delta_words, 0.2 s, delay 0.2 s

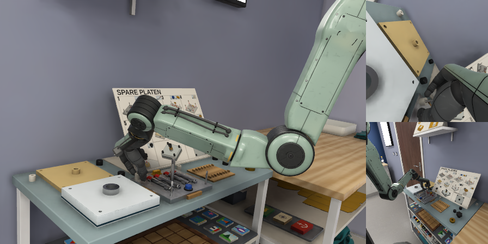R -107 344 895, 30 90 31, -68 -3 74, 17, tips 19 30 148, 20 80 150, 8 52 85, -13 48 79. Base. Camera 377, 2 19 98, 100 -9 0

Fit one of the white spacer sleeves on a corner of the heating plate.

R up 13 tipaway 0 close 1t501499500i500500500m500500503r500500500 B500500500
